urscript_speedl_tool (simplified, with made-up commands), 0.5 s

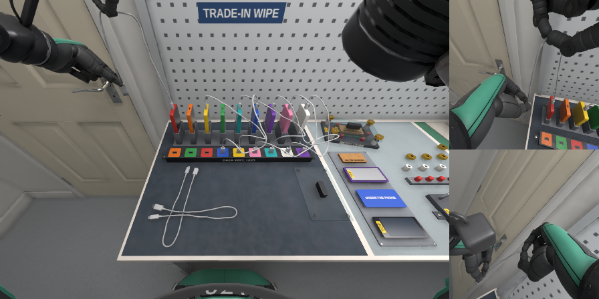R -251 61 443, -33 90 29, -66 -44 61, 0, tips 17 39 107, 19 52 108, 7 45 62, -10 43 56, -22 42 51. L -277 192 412, 47 83 30, 51 2 -86, 0, tips 15 -41 125, 16 -55 126, 6 -44 67, -10 -41 61, -21 -40 55. Base. Head 0 43. Camera 491, 0 74 67, 100 0 0

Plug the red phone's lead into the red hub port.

right: speedl(in_tool([-0.033, -0.159, 0.060, 0.00, 0.12, -0.05]), a=5)
right: rq_move(254)
right: set_thumb([0.000, 0.000, 0.000])
right: set_index([0.000, 0.000, 0.000])
right: set_middle([0.000, 0.000, 0.000])
right: set_ring([0.000, 0.000, 0.000])
right: set_little([0.000, 0.000, 0.000])
left: speedl(in_tool([-0.006, 0.049, 0.076, -0.10, 0.03, 0.09]), a=5)
left: rq_move(255)
left: set_thumb([0.000, 0.000, 0.000])
left: set_index([0.000, 0.000, 0.000])
left: set_middle([0.000, 0.000, 0.000])
left: set_ring([0.000, 0.000, 0.000])
left: set_little([0.000, 0.000, 0.000])
set_base([0.000, 0.000, 0.000])
set_head([0.00, 0.00])
